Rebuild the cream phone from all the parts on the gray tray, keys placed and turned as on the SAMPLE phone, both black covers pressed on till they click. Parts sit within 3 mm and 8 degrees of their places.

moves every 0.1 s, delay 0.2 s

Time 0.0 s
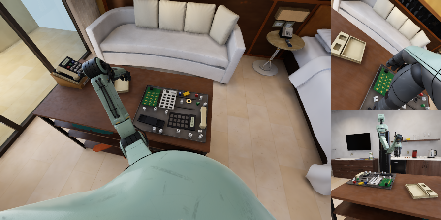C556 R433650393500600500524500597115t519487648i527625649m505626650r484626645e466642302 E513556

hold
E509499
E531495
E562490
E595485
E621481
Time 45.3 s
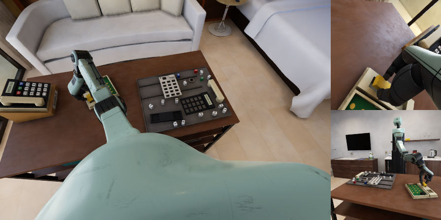C561 R382678376508599514417514447013t519534649i521577650m509554576r487552568e447619317 E480560

hold
hold
R500502500
R500505500500500501500
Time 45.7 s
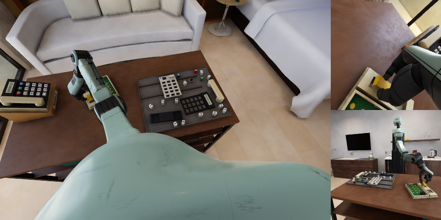C561 R382678376508599514417514447013t519534649i521577650m509554576r487552568e447620317 E480560

R500506500
R500505500
R498503501
R497501501499500501500
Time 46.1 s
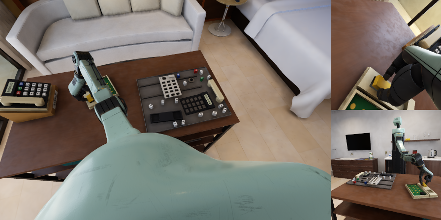C561 R381680376507599514416514447013t519534649i521577650m509554576r487552568e447620317 E480560

R500501502497500507500
R504503503495501513500
R505504501500501514500
R504504499505500512500
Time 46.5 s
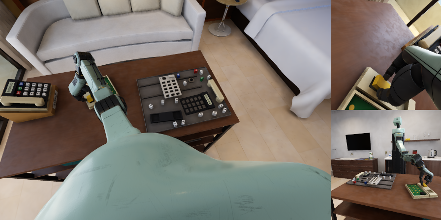C561 R381681376503599512416509446013t520533649i521577650m509554576r487552568e448619318 E480560

R502503498505500508500
R501502500502500503500
hold
hold
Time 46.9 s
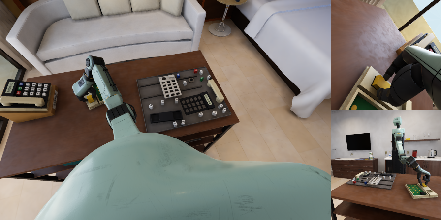C561 R382682376486598515415496447013t520534649i521577650m509554576r487552568e455629314 E480560

R500502499502500501500
R501502498504500501500
hold
hold
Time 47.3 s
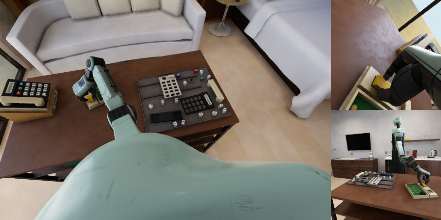C561 R382682376486598516415496447013t520534648i520577650m509554576r487552568e455630313 E480560

hold
Rt501506498i501494498
R500500500t500499500i500499500
Ri500501500
R500500500499500500500t500499500
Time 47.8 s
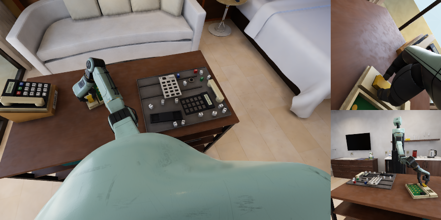C561 R382682376485597519415497447013t519534648i520578650m509554576r487552568e456632311 E480560

Rt500499500
R501499500t500499500i500501500
R501497500501500501500t500496500i499504500
R500493500t500496500m500500501r500500501
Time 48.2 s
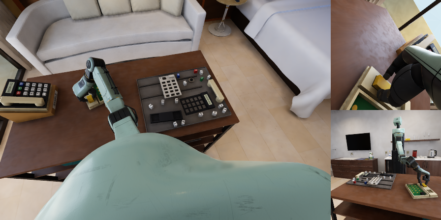C561 R382682376485597518415497447016t519532648i520580650m509554576r487552568e456632311 E480560

R500488500t501497500m500499506r500498505
R500483500m500500507r500499506
R500480500m499500507r500499506
R500480500m499500504r500499506
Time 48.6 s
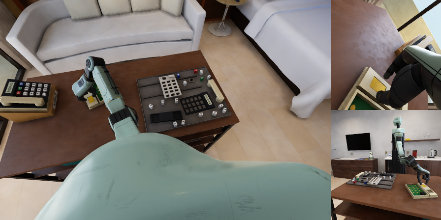C561 R382679376485597519415497447022t519528648i520583650m509554578r487552569e456632311 E480560

R500483500r500498505
R500487500m500500503r500498504
R500493500
Rm500500503
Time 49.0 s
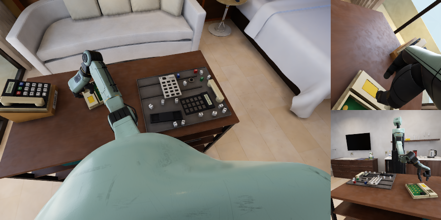C561 R382671376485597519415497447022t520528648i520584650m508554584r487549577e456631312 E480560

R500500500m500500502
hold
Rm500500502
Rt500496501i500506501
Rt499484503i499519502
Rt500470502i500528501
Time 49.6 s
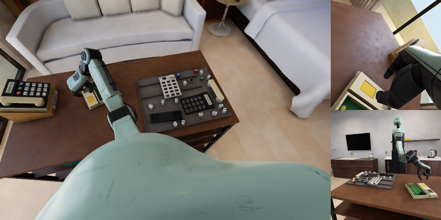C561 R382669376485597519415497447022t520528648i520584650m508553588r487548579e455630312 E480560

Rt500465498i500533497m500499500
Rt501475496
hold
hold
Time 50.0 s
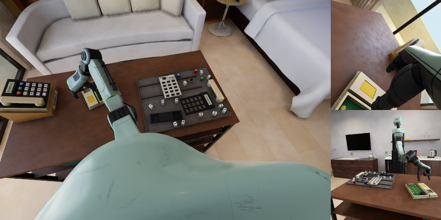C561 R382669376485597519415497447065t519500651i519614651m508553589r487548579e455630312 E480560

hold
hold
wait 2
R506495502500502499500t500507501i500498500
R514491504499506499500t500510501i500495501
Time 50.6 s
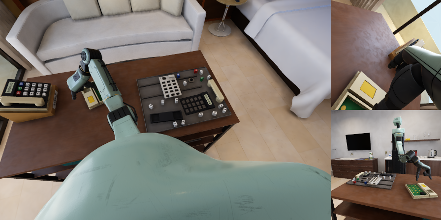C561 R382669376485597519415497447082t520487647i519623649m508552589r487548579e455630312 E480560

R528493508499512500500t500512501i500492501
R541498512499518500500t500511500i500493499
R552500514498523499500t500511500i500496498
R558500516497527499500t500510500i500498498
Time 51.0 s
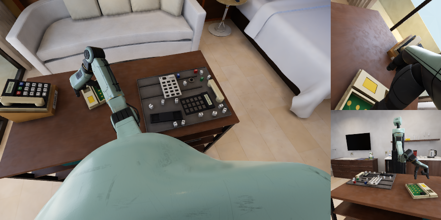C561 R389666378487597519410497456067t520497649i520614652m508552589r487548579e460634311 E480560

R560500516497529499500t500510496i500497499
R560500516497529499500t500511489i500493500
R560500516498530499500t501510484i500490496
R560500516498530499500t501506487i500489490
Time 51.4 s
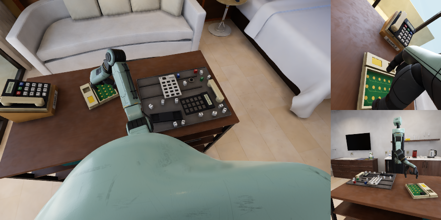C561 R414666384495598519400496494051t520510648i520609650m508552589r487548579e473643305 E480560

R559500516498530500500t501506490i501490485
R558500517498531500500t501508495i502491485
R558500517498531500500t501507497i502492490
R558500517498530501500t501503499i502491496
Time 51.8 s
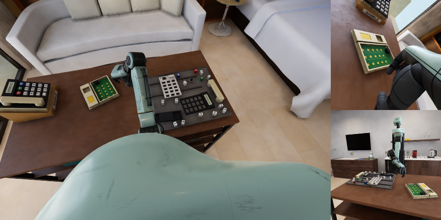C561 R441666390503599515408496540033t521521631i520594640m508552589r487548579e483649299 E480560

R558500517498530501500t500503500i500497499
R559500518498530501500t500504500i500496500
R560500519499530501500t500498500i501496500
R560500519499531501500t500499499i501494499m500500498r500500498
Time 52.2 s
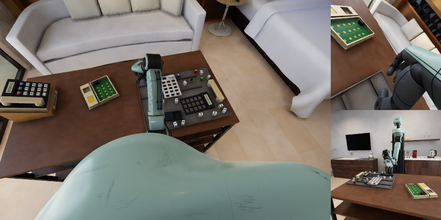C561 R468666397506599509437497577021t522528629i523584630m508552589r487548579e491651297 E480560

R561500518499530501500t501500500i500499500m500500501r500500501
R562499518500530501500t500501500i500499500m500500501r500500501
R562499518500529501500t500503499i500498499m500500499r500500499
R562500518500528501500t500502500i500501500m500501500r500501500
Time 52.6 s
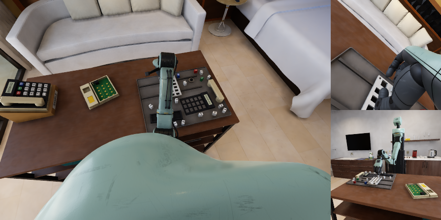C561 R495666404505600504478498598018t522529628i523579630m508552588r487548579e497650298 E480560

R562501517501527501500r500500501
R561503516501526501500m500500501r500500501
R555510514501523501500
R546518511501519500500
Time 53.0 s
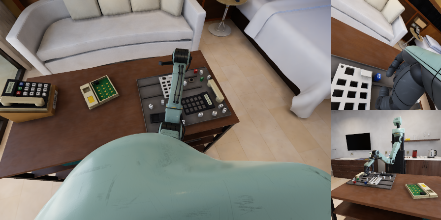C561 R523666411503600501522498598016t522531628i523580630m508553589r487549579e504646304 E480560

R532525508501514499500
R519527505501508499500
R508524503501503499500
R503518501501501499500
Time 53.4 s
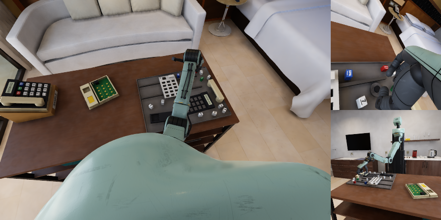C561 R543673416501600501550498587016t523531628i523581630m508553589r487548580e510643307 E480560

R500510500
hold
hold
hold
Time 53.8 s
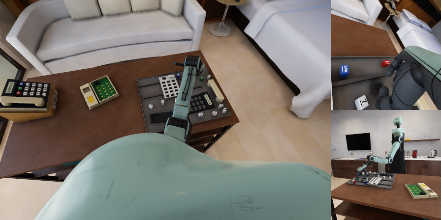C561 R546681416501600502552497585016t523531628i523581630m508553589r487548580e510644306 E480560

R500511501
R500520501
R500519500
R500513500
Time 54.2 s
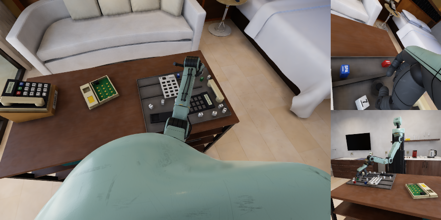C561 R546683417502600502552497585016t523531628i523581630m508553589r487548580e510644306 E480560

R500507500
hold
hold
Rt500501500i500499500
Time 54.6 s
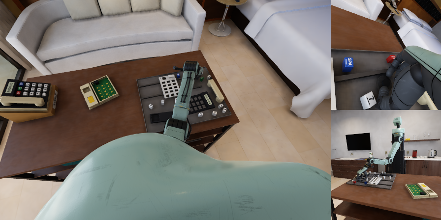C561 R546690416502600502552497585016t523531628i523581630m508553589r487548580e510644305 E480560

Rt500505500i501495500
Rt500508500i501492500
Rt500510500i501490500
Rt500500499i500499499m500500499r500500499
Rt500495500i499500500m500500501r500500501
Rt500496499i500498499m500500499r500500499
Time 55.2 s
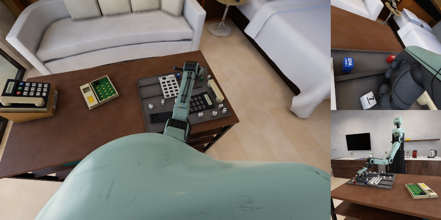C561 R546690417502600502552497585005t523539629i524573630m508552589r487548580e510644305 E480560

Rt500500499i501495499m500500496r500500497
Rt500500501i500500501m499500500r499500500
Rt500504501i500498501m500500502r500500501
Rt500504501r500500502
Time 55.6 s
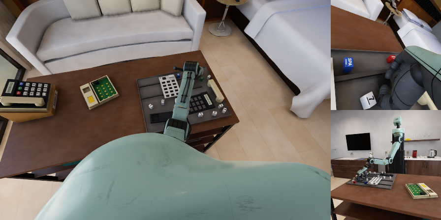C561 R546690416502600502552497585008t522535628i524572630m508552588r487549578e510644305 E480560

Rt500505500
Rt500500499i500499499
Rt500502498i501496498m500500498r500500498
Rm500499496r500500496
Rt500504498i501495498
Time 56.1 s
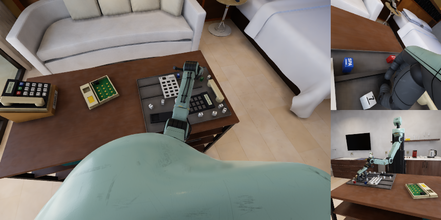C561 R546689417502600502552497585005t522538629i524571631m508552590r486548580e510644305 E480560

Rt500504499i500496499m500500496r500500496
Rt500503499i500497499m500500496r500500497
R500499500r500501497
R500498500m500501498
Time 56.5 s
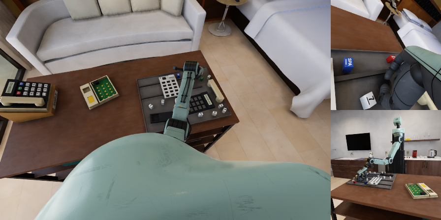C561 R546689417502600502552497585005t522537629i524571631m508552585r486549575e510644305 E480560

R500498500
R500497500
R500495500
R499487500
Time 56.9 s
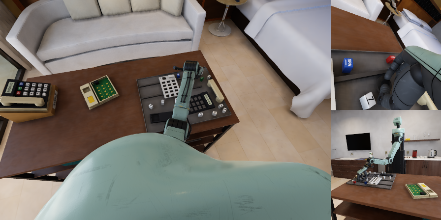C561 R546689416502600502552497585005t522537629i524570631m508553582r486550572e510644305 E480560

R497479499
R488470498
R476466497500499501500
R460472495500498502500
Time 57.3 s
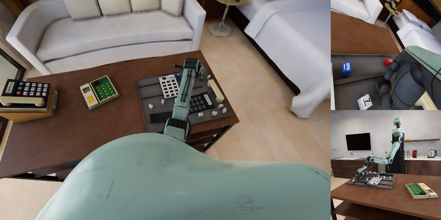C561 R545683416502600503552497585005t522537629i524570631m508553582r486550572e510644305 E480560

R446483493500497502500
R439493492500496502500
R437498492500496502500t501504499i501496498m500500499
R437500491500497502500i501495498m500500498r500501499
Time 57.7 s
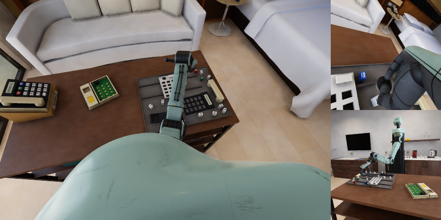C561 R528672415500600504550497587005t522537629i524570631m508553582r486550572e503646305 E480560

R437501491500497502500t501505499m500500497r500501498
R437501491501496502500t500505498r500501498
R437500491501496503500
R438500491500496503500r500500499
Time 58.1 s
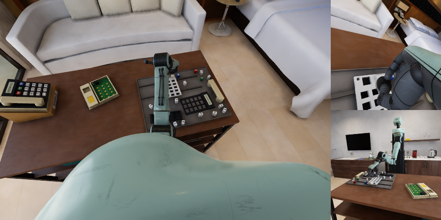C561 R500671411497600505546497589005t523537629i524570631m508553580r486550571e493649301 E480560

R438500492500496503500
R439500493501496503500
R438500493501496503500
R438500493500496502500
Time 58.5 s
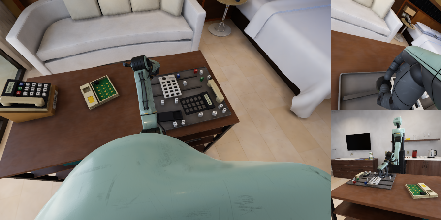C561 R472671408494600506540497591005t522537629i524570631m508553579r486551570e483650298 E480560

R438499493500496502500
R438500492501496503500
R438500493501497503500
R438500493501497503500
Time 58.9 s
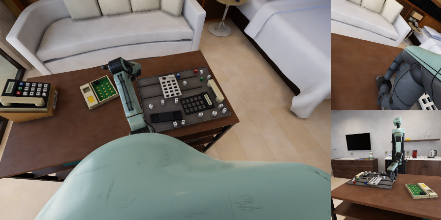C561 R444671405490599506535498594005t522537629i524570631m508553579r486551570e472648298 E480560

R439499492501496503500
R439499492500496502500
R438499492500497502500
R438500491501497503500
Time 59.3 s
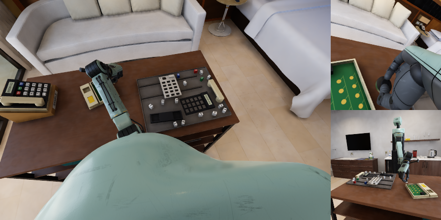C561 R416671402486599507530497595005t522537629i524570631m508553579r486551570e461644298 E480560

R440501490501497503500
R445503490501497502500
R452507491501497502500
R464515493
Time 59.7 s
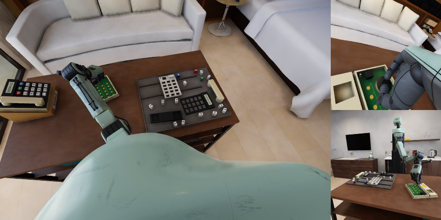C561 R388672399483598507526498597005t522537629i524570631m508553579r486551570e448637300 E480560

R477520495500499501500
R489520498
R497517500
R501509501
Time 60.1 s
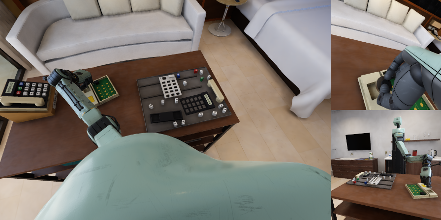C561 R371678396482598507523498597005t522537629i524570631m508553579r486551570e439630300 E480560

Rt501504498i501496498m500501499
Rt500503498i500497498m500500501r500500501
Rm500500502r500500502
R501501500500500501500m500499503r500499502
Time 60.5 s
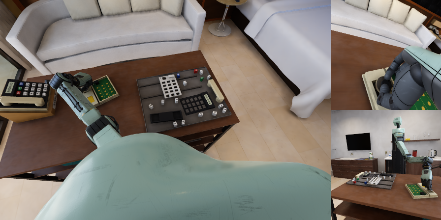C561 R370682396482598507523498597005t522537629i524570631m508553579r486551570e439630300 E480560

R501503501500499504500r500499502
R501505502500499506500
R500505502500500505500
R500503501
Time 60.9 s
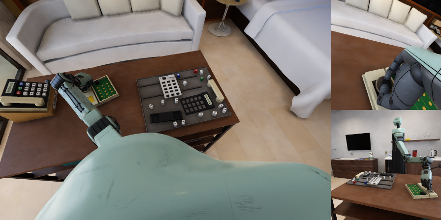C561 R370683396479598507522498597005t522537629i524570631m508552581r486550572e440631300 E480560

R502502500
R502502499500500499500
R500502500499500495500
R498503501498500490500
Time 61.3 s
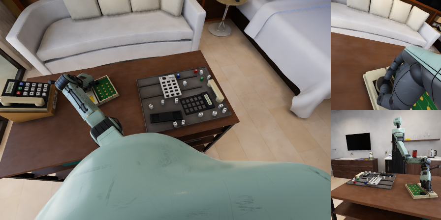C561 R371684396475597507522499597005t522537629i524570631m508552581r486550573e442633299 E480560

R497504501497500489500
R497505500498500491500
R498504500499500493500
R499503500499500495500
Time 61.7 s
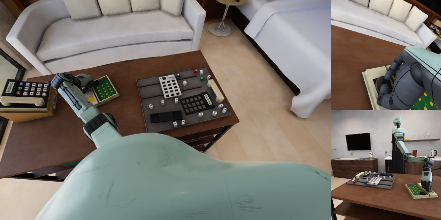C561 R371686396486599504522499597005t522537629i524570631m508552581r486550573e436626303 E480560

hold
R500501500500500499500
hold
hold
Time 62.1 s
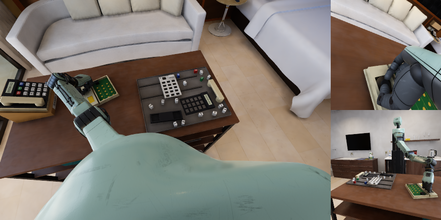C561 R370688396494600502522499597005t522537629i524570631m508552581r486550573e432620305 E480560

Ri500498499m500500501
R500501500t500501500i500499500
R500501500500500501500t500499500i500501500m500500499
Rm500500499
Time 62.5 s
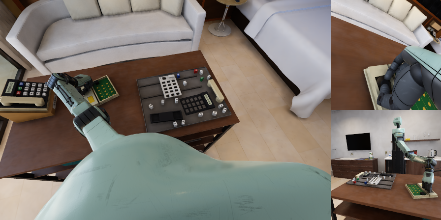C561 R370688396494600502522499597005t522537629i524570631m508552581r486550573e432619305 E480560

R500499500t500498500i500502500
R500498500500500499500t500498500
R500496500t500497500i499505500m500500503r500500502
R500493500t500498500i499505500m500500506r500499504
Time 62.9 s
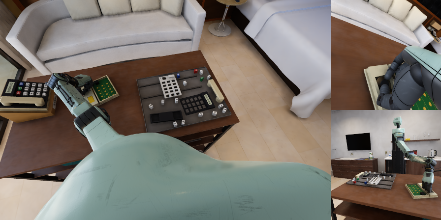C561 R370688396493600502522499597007t522536629i524571631m508552581r486550573e432620305 E480560

R500487500t500500499m500500506r500499505
R500482500t500502500m500500505r500499504
R501481499r500500503
R501481500
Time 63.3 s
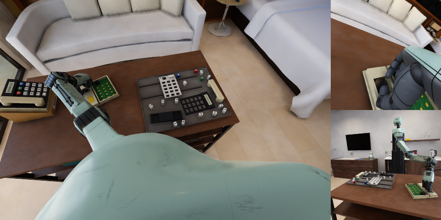C561 R370685396494600502522499597011t522534629i523576631m508552586r487549576e432620305 E480560

R500483500m500500501
R500486500r500500501
R500493500
hold
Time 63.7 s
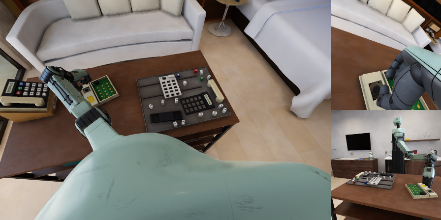C561 R370676396494600503522499597010t522536629i523577631m508552589r487549579e433621304 E480560

R500500500
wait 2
Rt500496505i499505506m499500505
Rt500484515i500520516m498506526
Rt500469519i503536518m498533551
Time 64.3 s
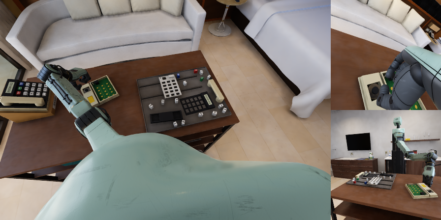C561 R370675396494600502522499597010t522536629i523577631m508552589r487548580e433621304 E480560

Rt501462514i504539510m499561552
Rt499470505i504525502m502560532
Rt497483499i505508500m502541509
Rt497492498i505503499m502520500
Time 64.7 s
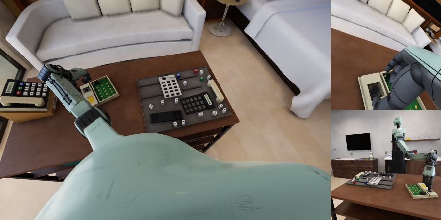C561 R370675396494600502522499597073t522506649i525614650m506582641r487548580e433621304 E480560

hold
Ri501503499m500504500
hold
R501499500t500501500i500495501m500498500
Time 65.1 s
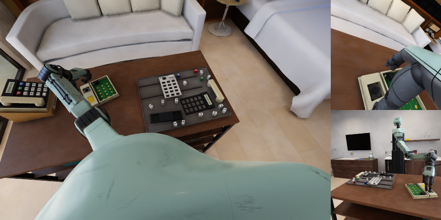C561 R370675396494600502522499597115t520488648i531624649m508625650r487548580e433621304 E480560

R505493501t500505501i500490501m500494500
R512489503500499500500t500508501i500488501m500491500
R526492507500498500500t500510501i500490500m500489500
R540497510499497500500t500510500i500490500m500489500
